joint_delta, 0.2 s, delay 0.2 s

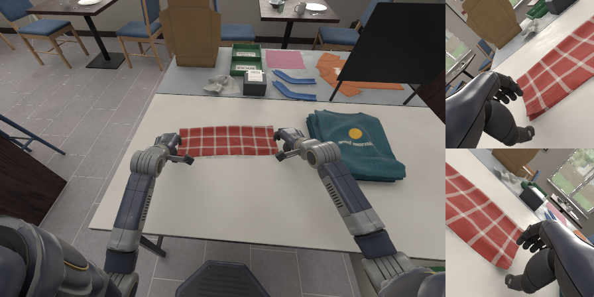R joints 54 35 -72 90 29 -46 6, 591 -179 849, 28 9 -96, 92 27 29, 55, tips 15 12 125, 21 82 125, 4 82 126, -13 83 122, -28 85 110. L joints 63 9 -65 105 2 -56 8, 529 223 850, 29 1 -96, -96 -5 -29, 56, tips 15 -11 124, 21 -82 125, 4 -82 125, -13 -83 122, -27 -85 109. Torso joints 577. Base. Head 5 52. Camera 108 6 1432, 61 5 -79, 9 -100 0

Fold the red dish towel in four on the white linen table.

R475561537546533400534512t501493500i500506500m500506500r500506500l501504499 L452609515552549370573511t500506500i500494500m500494500r500494500l500496500 B500500500
